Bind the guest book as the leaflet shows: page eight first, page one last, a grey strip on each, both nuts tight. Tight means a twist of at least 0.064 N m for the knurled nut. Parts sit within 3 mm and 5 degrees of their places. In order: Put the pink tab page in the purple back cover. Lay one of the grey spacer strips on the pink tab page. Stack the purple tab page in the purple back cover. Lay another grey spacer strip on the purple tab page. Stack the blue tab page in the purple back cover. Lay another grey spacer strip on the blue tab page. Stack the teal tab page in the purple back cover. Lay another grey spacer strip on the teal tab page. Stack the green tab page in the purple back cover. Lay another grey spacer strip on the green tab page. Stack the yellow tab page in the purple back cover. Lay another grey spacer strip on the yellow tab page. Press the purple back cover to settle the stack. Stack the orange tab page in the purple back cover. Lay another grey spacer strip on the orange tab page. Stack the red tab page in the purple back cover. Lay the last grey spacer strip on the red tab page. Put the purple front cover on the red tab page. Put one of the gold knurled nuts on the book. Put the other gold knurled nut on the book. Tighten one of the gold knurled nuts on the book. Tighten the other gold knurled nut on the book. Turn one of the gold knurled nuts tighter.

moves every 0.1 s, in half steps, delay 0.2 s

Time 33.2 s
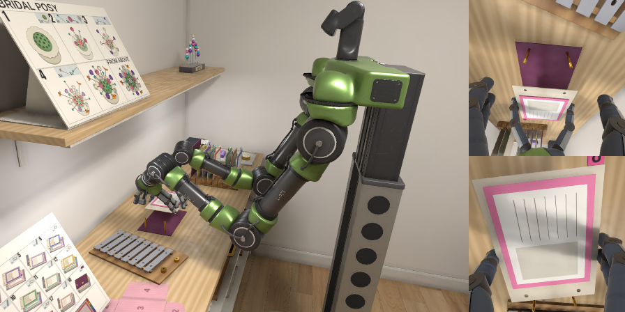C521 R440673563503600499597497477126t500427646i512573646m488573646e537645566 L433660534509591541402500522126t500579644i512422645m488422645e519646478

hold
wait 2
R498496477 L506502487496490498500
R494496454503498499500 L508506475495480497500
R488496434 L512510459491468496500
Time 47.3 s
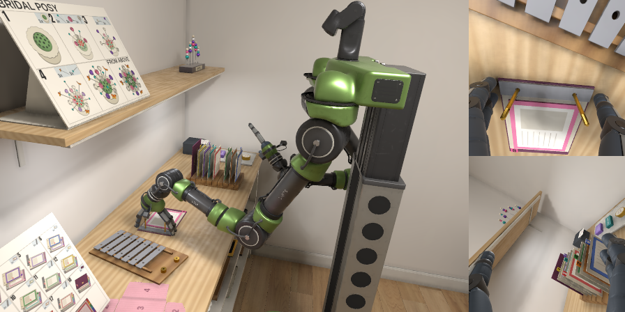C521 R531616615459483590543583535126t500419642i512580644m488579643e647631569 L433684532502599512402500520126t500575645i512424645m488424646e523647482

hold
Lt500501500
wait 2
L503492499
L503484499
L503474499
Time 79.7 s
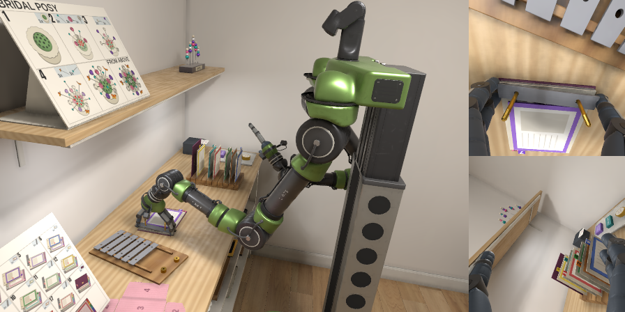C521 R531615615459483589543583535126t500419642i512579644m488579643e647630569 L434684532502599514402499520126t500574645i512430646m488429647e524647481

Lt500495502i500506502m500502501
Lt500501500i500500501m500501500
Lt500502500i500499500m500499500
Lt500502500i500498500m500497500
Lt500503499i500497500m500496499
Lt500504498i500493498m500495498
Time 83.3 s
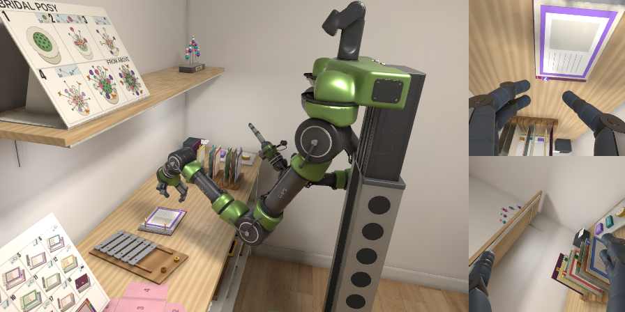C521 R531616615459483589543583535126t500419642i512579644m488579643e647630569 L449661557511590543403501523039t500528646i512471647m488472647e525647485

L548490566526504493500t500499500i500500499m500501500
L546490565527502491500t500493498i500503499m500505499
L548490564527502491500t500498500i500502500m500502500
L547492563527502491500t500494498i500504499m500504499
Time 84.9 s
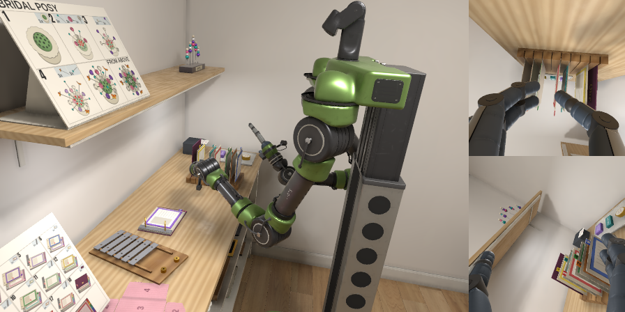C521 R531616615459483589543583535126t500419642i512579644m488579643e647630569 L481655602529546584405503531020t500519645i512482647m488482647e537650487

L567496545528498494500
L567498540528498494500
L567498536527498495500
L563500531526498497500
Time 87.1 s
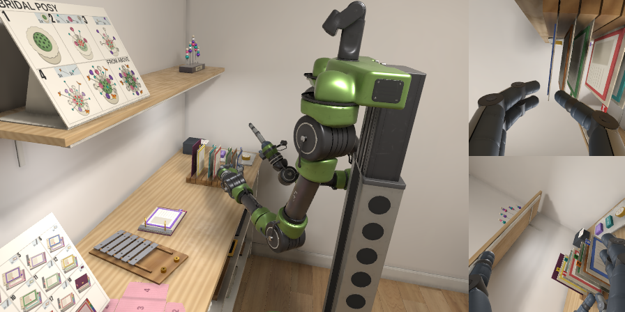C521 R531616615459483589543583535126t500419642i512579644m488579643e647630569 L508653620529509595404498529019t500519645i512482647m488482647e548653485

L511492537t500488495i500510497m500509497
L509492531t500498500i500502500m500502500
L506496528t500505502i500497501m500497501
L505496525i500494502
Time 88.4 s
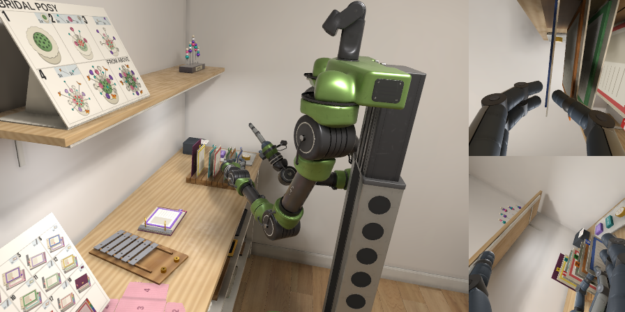C521 R531616615459483589543583535126t500419642i512579644m488579643e647630569 L511652633528509596404498529013t500516646i512486646m488485647e546649495

Lt500495500i500505500m500506500
Lt500499500i500505500m500506500
Li500505500m500501499
Lt500493497i500503498m500505497
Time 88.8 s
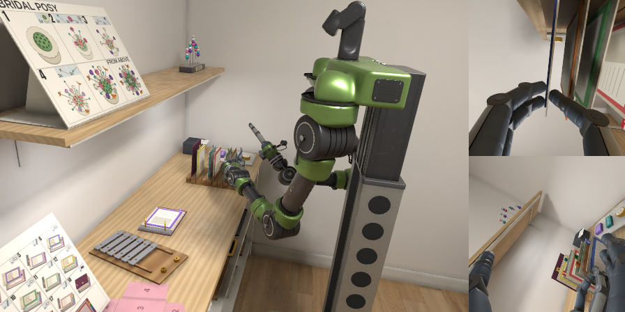C521 R531616615459483589543583535126t500419642i512579644m488579643e647630569 L511651633528509596404498529002t500511646i512491647m488491647e546649495

Lt500482491i500509495m500511494
Lt500474485i500516491m500518491
Lt500474485i500519490m500520490
L501496498
L498482495
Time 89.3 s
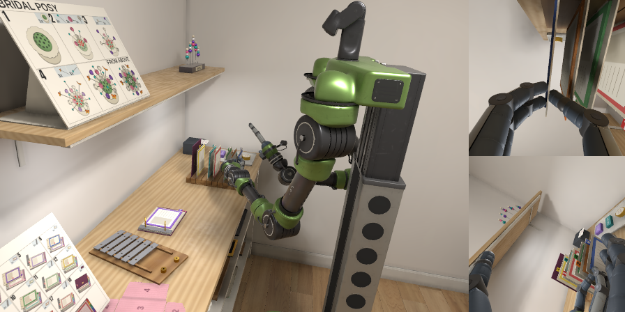C521 R531616615459483589543583535126t500419642i512579644m488579643e647630569 L511652633528509596404498529000t500509645i512493646m488492646e546649495

L495464488t500476486m500520490
L490446471500498500500
L487442449
L484444420
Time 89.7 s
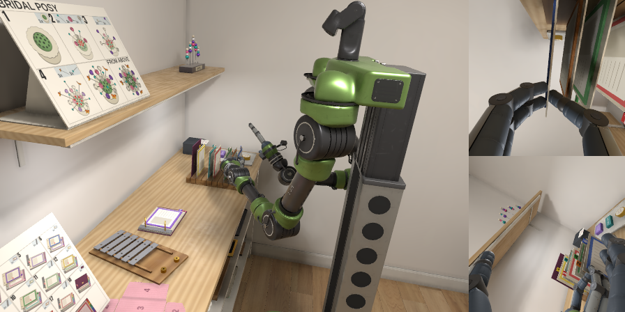C521 R531616615459483589543583535126t500419642i512579644m488579643e647630569 L510648633528509595404498529000t500508645i512493646m488493646e546649495

L480448401
L478456386
L476458383500502500500
L473456388497504501500
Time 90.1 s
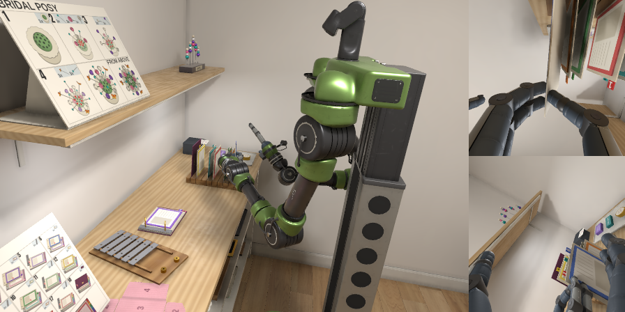C521 R531616615459483589543583535126t500419642i512579644m488579643e647630569 L507639620527509596404498528000t500508644i512493646m488493646e547652488

L468452402495508502500
L463446430487518505500
L461442458479530505500
L462436481475536510500
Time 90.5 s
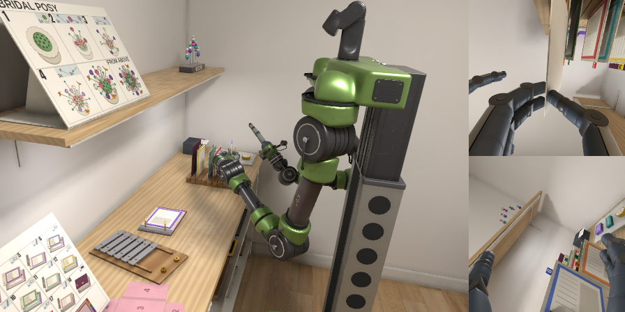C521 R531615615459483589543583535126t500419642i512579644m488579643e647630569 L503632601530512595405498530000t500508644i512493646m488493646e550655477

L466436492474538512500
L474438498472538515500
L482438505471538517500
L489438513473536518500
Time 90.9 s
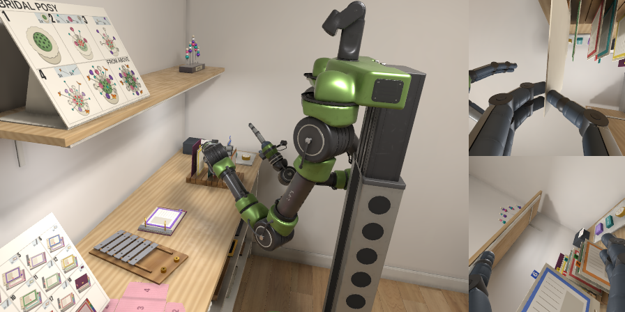C521 R531616615459483589543583535126t500419642i512579644m488579643e647630569 L497622598547526584413499549000t500508644i512493646m488493647e539651485

L493438519472536520500
L496438522474534521500
L497438523473534522500t500477487m500521489
L500438522474534521500
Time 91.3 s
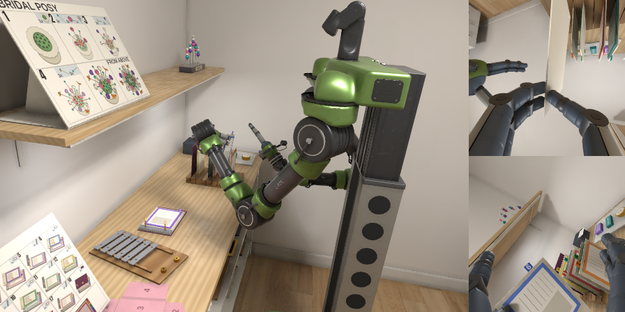C521 R531616615459483589543583535126t500419642i512579644m488579643e647630569 L495613600559544567425499566000t500508644i512493646m488493646e524641499

R498498495 L500438522474534521500
R475498483502498496500 L503436521474534521500
R448500470502494492500 L503436521473534522500
R418500455502490487500 L500438522473534522500
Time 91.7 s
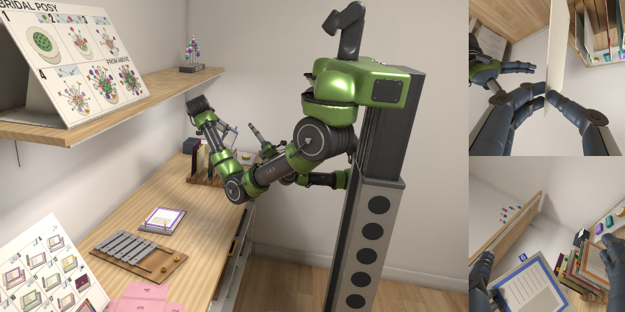C521 R530616615459483589543583535126t500419642i512579644m488579643e647630569 L494603604564561546440503580000t500508644i512493646m488493646e514627513

R400500441501488485500 L501440521474532521500
R393492433501488485500 L503448517478528518500
R395484432499488484500 L504456509484522514500
R409478441498490486500 L504472504490514511500
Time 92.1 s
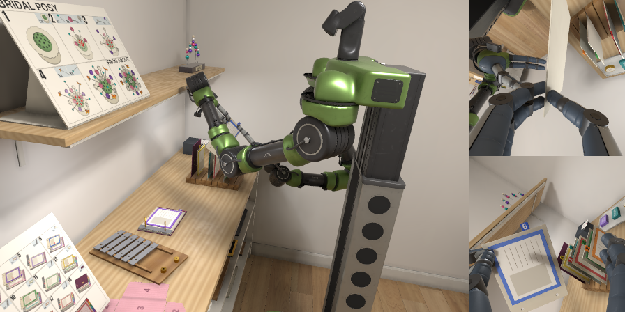C521 R517616607453486587547580538126t500419642i512579644m488579643e638638578 L494593607563574523456510589000t500508644i512493646m488493646e508608526

R430476452496492489500
R457482470499494493500
R483490485499496497500
hold
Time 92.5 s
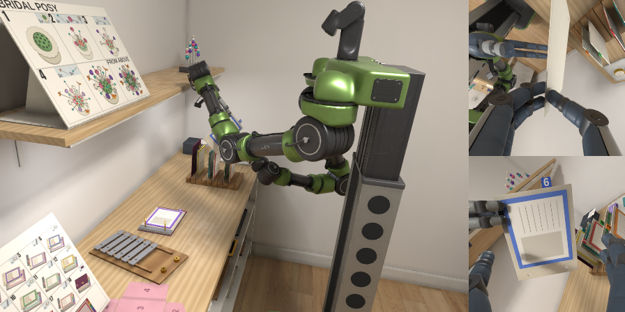C521 R501613598448491585551576540126t500419642i512579644m488579643e622647582 L494589608560579513463513592000t500508644i512493646m488493646e507598532

Lt500478488i500519490
hold
hold
hold
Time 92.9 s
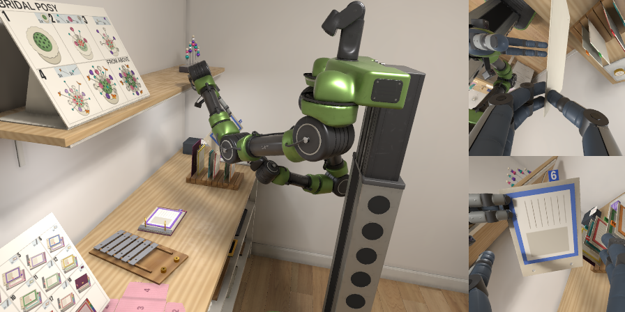C521 R500612597447491584551576540126t500419642i512579644m488579643e619648582 L495589608560579513463513592000t500508644i512493646m488493646e507598532

R500500496
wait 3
R496498512504496497500
R491496527507492495500
R487496540510490494500
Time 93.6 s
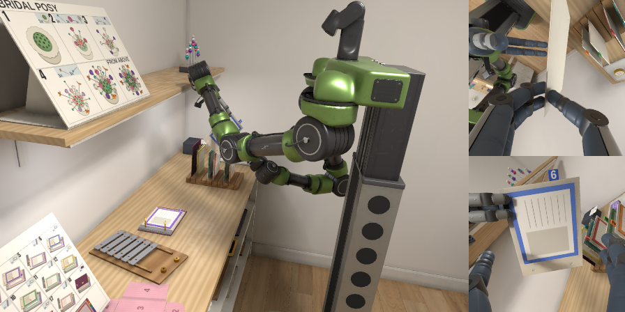C521 R500613597447491584551576540126t500419642i512579644m488579643e619648582 L494589608560579513463513592000t500508644i512493646m488493646e507598532

R484496541509490496500
R481496538506494496500
R478494536
R477494533
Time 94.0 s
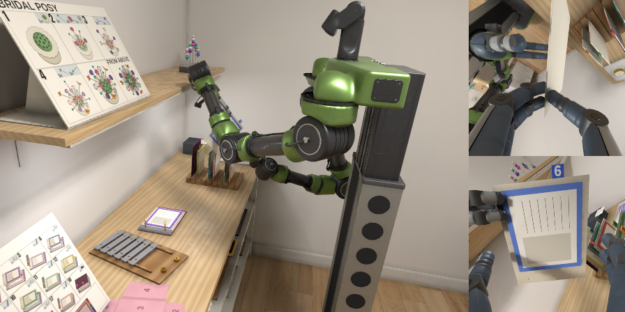C521 R497612604442489581551572547126t500419642i512579644m488579643e623647575 L495589608560579513463513592000t500508644i512493646m488493646e507598532

R479494530
R486496520
Lm500522488
hold
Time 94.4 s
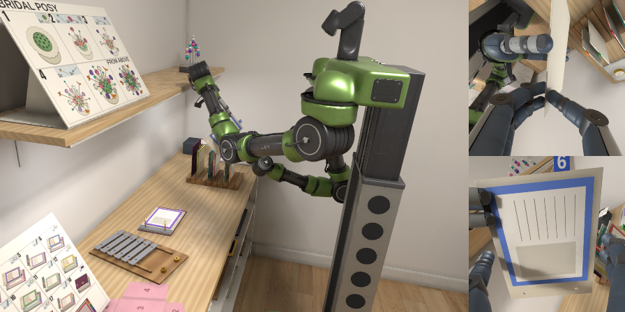C521 R493611610442489580551572547126t500419642i512579644m488579643e619649569 L494589608560579513463513592000t500508644i512493646m488493646e507598532

hold
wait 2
R502496496
hold
hold
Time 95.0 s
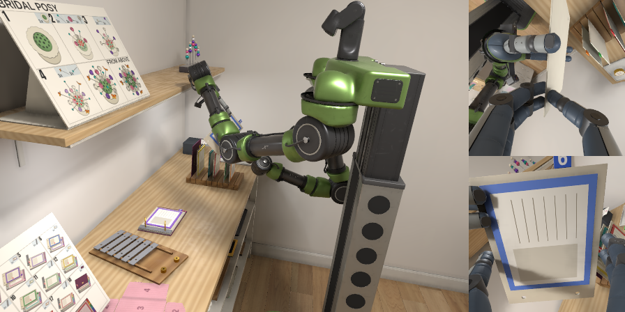C521 R492611610442489580551572547126t500419642i512579644m488579643e618649568 L494589608560579513463513592000t500508644i512493646m488493646e507598532

hold
Rt500504502i500495502m500497502
Rt500512503i500488503m500489503
Rm500489503
Rt500504503i500496502m500496503 Lt500479489
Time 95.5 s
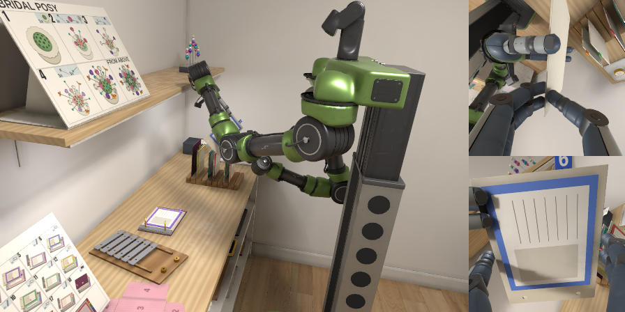C521 R492611610441489580551572547126t500421643i512577645m488578644e618649568 L494589608560579513463513592000t500508644i512493646m488493646e507598532

Rt500506504i500496503m500497503
Rt500507504i500495503m500496503
Rt500508503i500493502m500494502
Ri500493502
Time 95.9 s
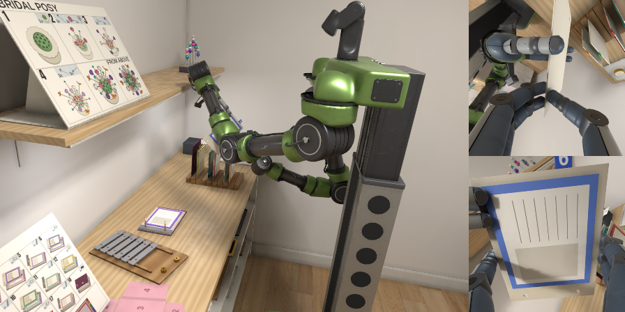C521 R492611610441489580551572547126t500426646i512573646m488574647e618649568 L494589608560579513463513592000t500508644i512494646m488493646e507598532

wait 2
R500496496 L500496496t500489495i500510495m500512494
R498494495 L497492492t500499500i500501500m500501500
L487476482t500501500i500499500m500499500
R498498495 L473462469500498500500t500502500i500497500m500497500
R491516487492500498500 L460462451501490503500t500503499i500496499m500497499
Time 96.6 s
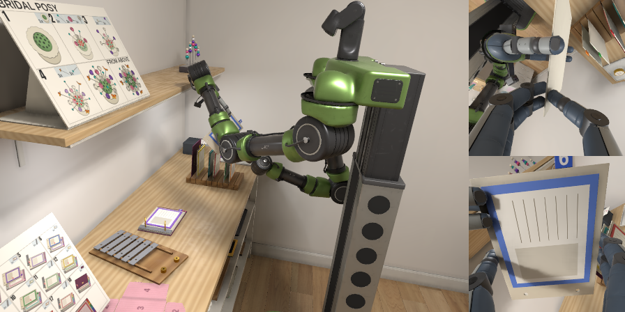C521 R492611610442489580551572547126t500426646i512572646m488573647e618649568 L494589608560579513463513592000t500509645i512493646m488491647e507598532

R480536477485498495500 L452474434502480505500t500508500i500491500m500491500
R466558465474498489500 L449494419502468510500t500516501i500483501m500484500
R458572459467498486500 L447504409501462512500t500523501i500477501m500477500
R450578453461498480500 L447512404500458513500t500527500i500473500m500473500
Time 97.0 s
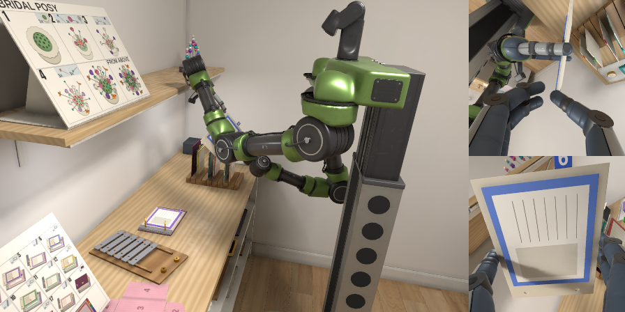C521 R490614608441494580552573544126t500426646i512572647m488573647e616650570 L487583600557580518456511589011t500515645i512487646m488486646e503597529

R447578449457498479500 L447516404500456513500t500528500i500472500m500472500
R445574448456498476500 L447520404500454513500t500528500i500471500m500472500
R445568448457500474500 L449522405501454512500t500525500i500471500m500474500
R446564451458498472500 L449524405501456512500t500528497i500476499m500473498
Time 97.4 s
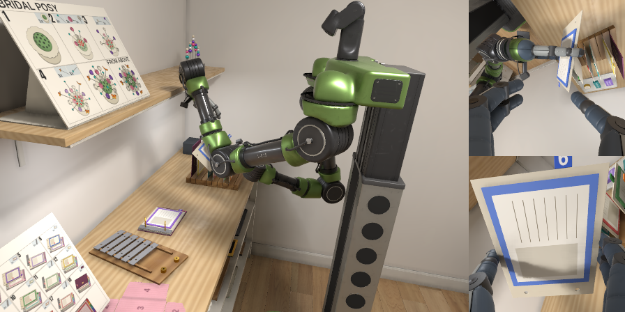C521 R481628601441518579560576527126t500426646i512572647m488573647e609652574 L477586585545584531435506576074t500547646i512456647m488455647e500607520

R448560452458498472500 L450526408501456512500i500481497m500480497
R448558452458498472500 L448528407499456511500i500488497m500488497
R450554453460498473500 L451532406497454510500i500494498
R450552453461498471500 L451538406496454507500
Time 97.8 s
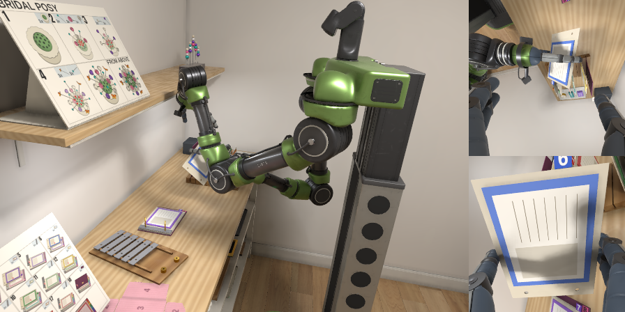C521 R472640593446545571571570510126t500426646i512572647m488573647e596655573 L468590570529586542417501556126t500577644i512426646m488425646e500616511

R451550455461498471500 L451544404495454506500
R450548457459498471500 L455552406492454503500
R450546457459498471500 L459558408491456500500
R450544457461498471500 L464564411490456497500
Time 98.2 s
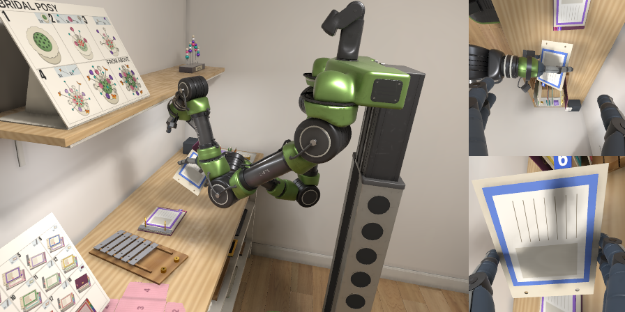C521 R463650585455569557582558495126t500427646i512572647m488573647e582656570 L459597554513587547405498531126t500579643i512423644m488423644e501624502

R450544457461498470500 L467568414488456496500
R451544455461498470500 L473574420487456496500
R451542455461498470500 L475578425486456493500
R452542456461498470500 L475582429486456493500
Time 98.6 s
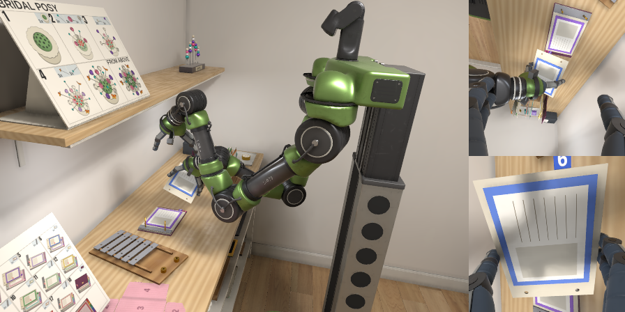C521 R455658577468587539590540485126t500427646i512572647m488573647e567655567 L452608539503590544400500505126t500579643i512423644m488423644e504632494

R452540458461496470500m500495502 L476584432487454491500
R452540458461496470500t500503501m500497501 L475586434486456493500
R455538460463498471500t500497497i500501498m500501498 L476588437486456493500
R461532465470498476500t500498497m500501498 L475588438486456493500
